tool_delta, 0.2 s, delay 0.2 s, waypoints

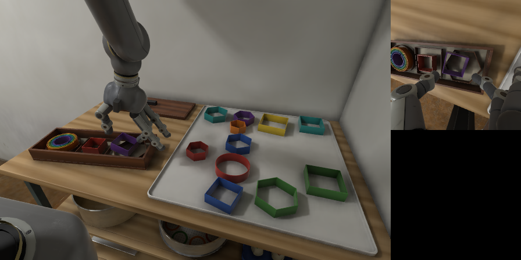R -223 365 567, -23 97 11, 96 24 -12, 75, tips 0 -51 176, 30 125 157, 0 48 178, -30 122 159. Base. Camera 458, -1 53 85, 100 2 0

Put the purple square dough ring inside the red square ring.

R499502510500500500494t500504500i500497503m500494500r500501499 B500500500
